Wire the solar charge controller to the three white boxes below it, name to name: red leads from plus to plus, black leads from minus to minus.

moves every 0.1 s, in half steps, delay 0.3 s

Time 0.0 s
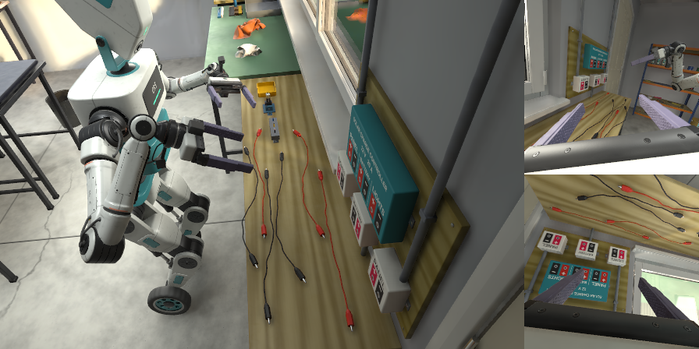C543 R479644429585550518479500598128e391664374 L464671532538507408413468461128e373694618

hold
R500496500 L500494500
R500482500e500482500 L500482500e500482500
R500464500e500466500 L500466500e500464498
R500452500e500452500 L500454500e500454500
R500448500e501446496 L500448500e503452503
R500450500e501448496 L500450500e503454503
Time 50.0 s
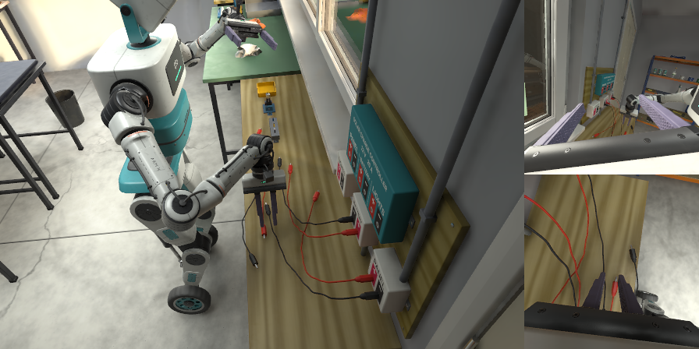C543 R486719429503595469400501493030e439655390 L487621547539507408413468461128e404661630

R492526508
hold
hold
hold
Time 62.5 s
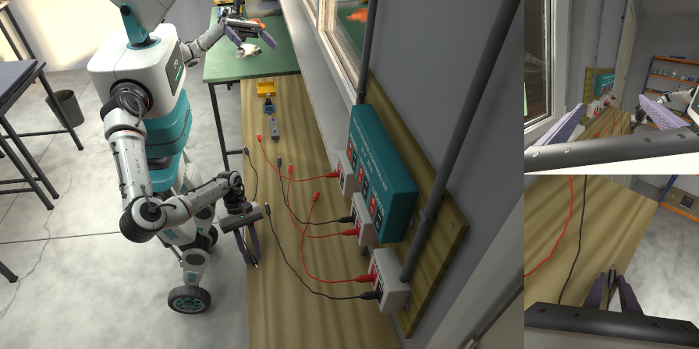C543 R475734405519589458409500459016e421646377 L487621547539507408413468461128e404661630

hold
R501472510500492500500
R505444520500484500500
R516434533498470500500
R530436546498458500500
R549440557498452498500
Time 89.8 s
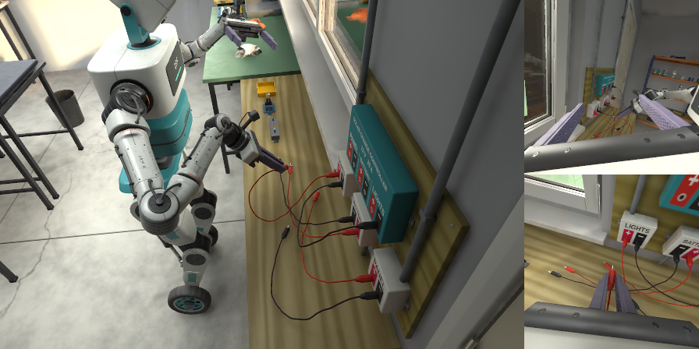C543 R503684453564576512517501401016e429640377 L487621547539507408413468461128e404661630

R529462400500504500500
R531460402
R535460402
R537460404
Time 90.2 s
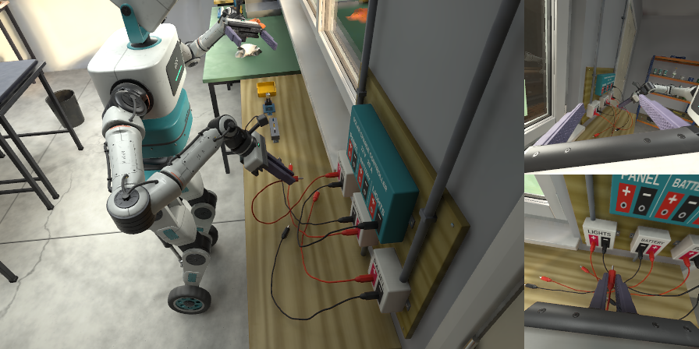C543 R510675430565576504506500400016e417628371 L487621547539507408413468461128e404661630

R537460404
R541460406498502498500
R547462409
R554466413
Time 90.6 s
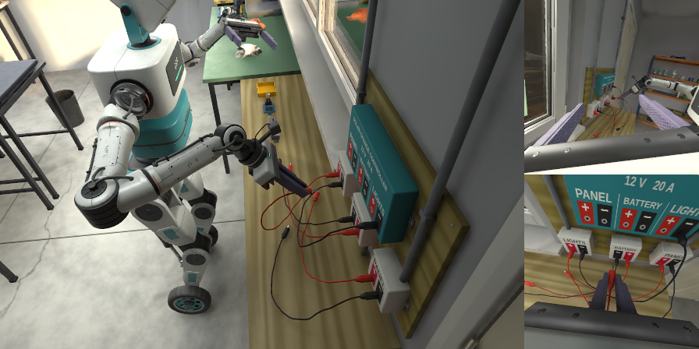C543 R518666409565576505506501400016e409620368 L487621547539507408413468461128e404661630

R558472425e538514506
R561480441
R560490463
R553500481
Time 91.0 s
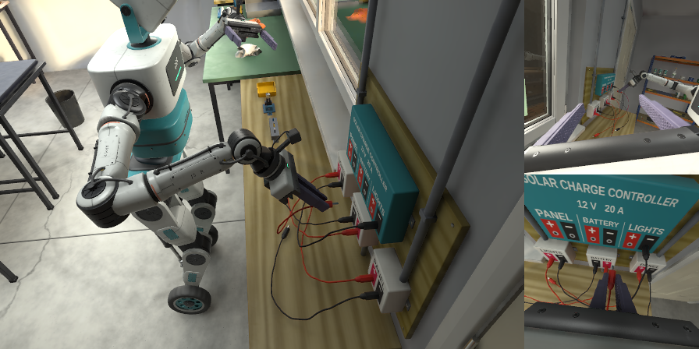C543 R529659390565576504506501400016e414622369 L487621547539507408413468461128e404661630

R532502492
hold
hold
hold
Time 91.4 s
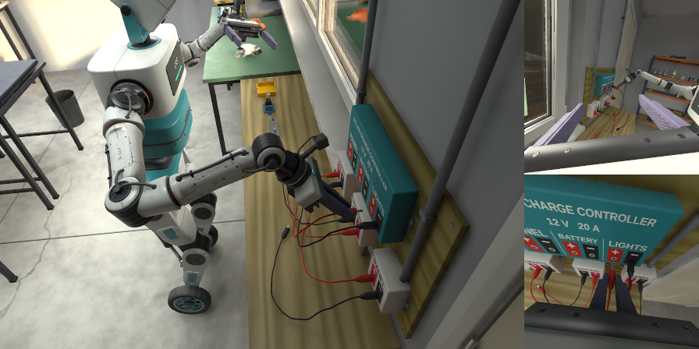C543 R540658385565576504506500400016e424626372 L487621547539507408413468461128e404661630

hold
hold
hold
R500500500502498500500
hold
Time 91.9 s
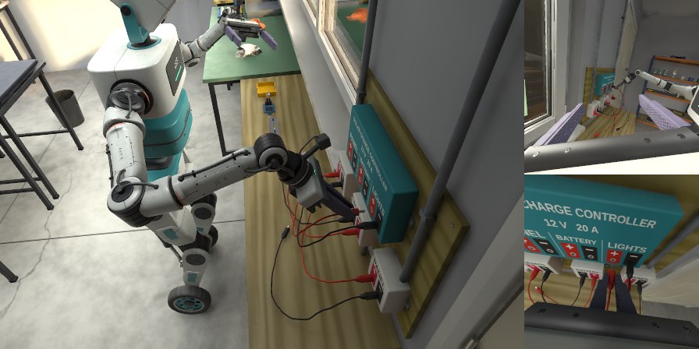C543 R540658385565576503505500400016e424626372 L487621547539507408413468461128e404661630

R502500500500500500500
R510498501
R516498503
R518498503
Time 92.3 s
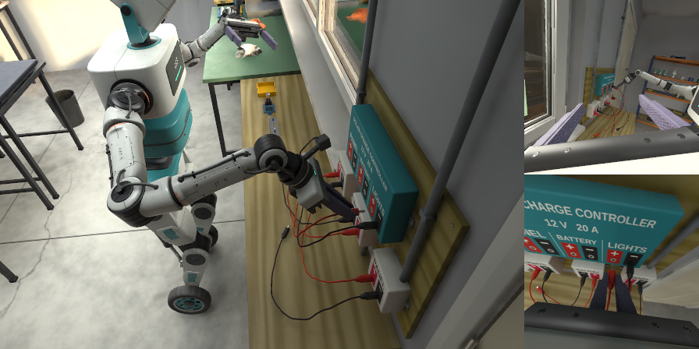C543 R540658385565575504506500400016e424626372 L487621547539507408413468461128e404661630

R514500501
R512500501
R514500501
R518500501
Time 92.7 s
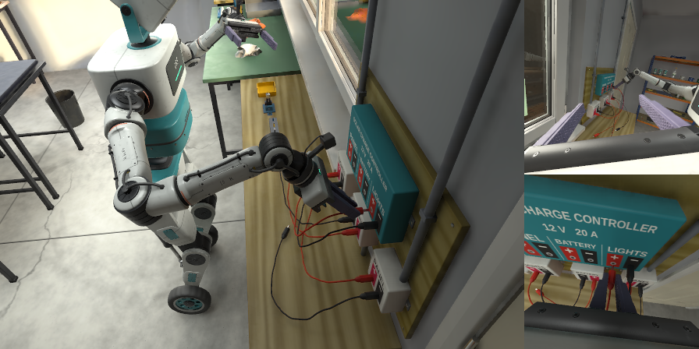C543 R543657385565576504506500400016e428627374 L487621547539507408413468461128e404661630

R522500501
R528500503
R530500502
R534502502
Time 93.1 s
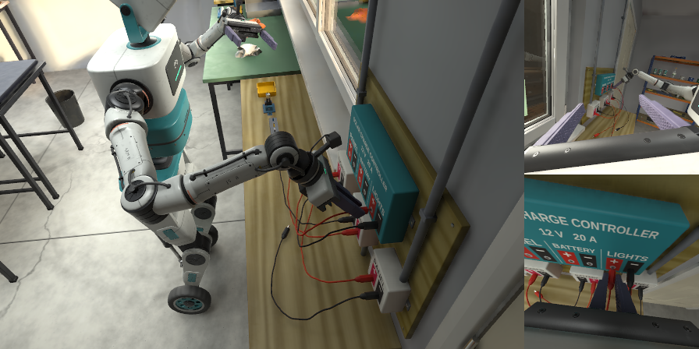C543 R546657385565576504506500400016e431628375 L487621547539507408413469461128e404661630

R534502502
R530502502
R530502502500498494500
hold
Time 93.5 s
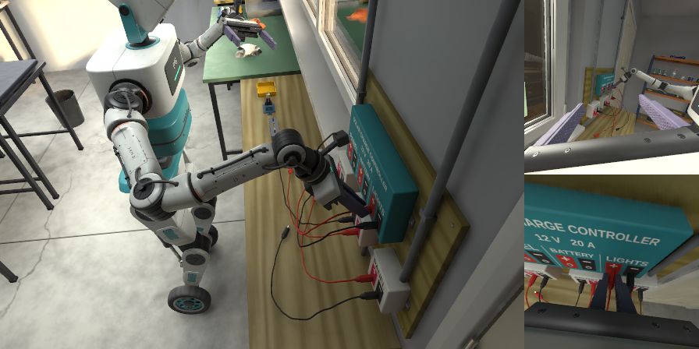C543 R548657386563577504506500400016e435628377 L486621547539507408413469461128e404661630

hold
R512502501
R496502500
R494502500
R494502502
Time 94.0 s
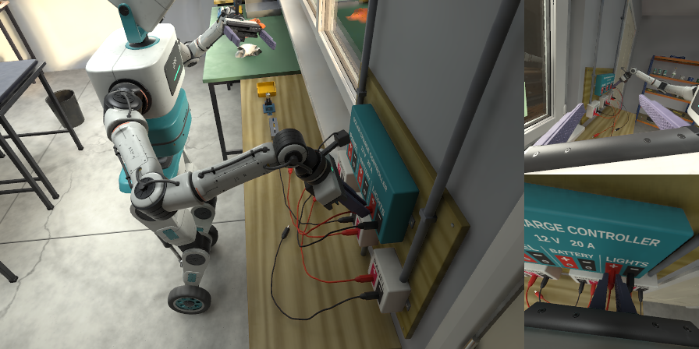C543 R548657386563577504506500400016e434628377 L486621547539507408413469461128e404661630

hold
R494500500 L500500500500502500500
R494500500
R494500502 L498498500500500500500
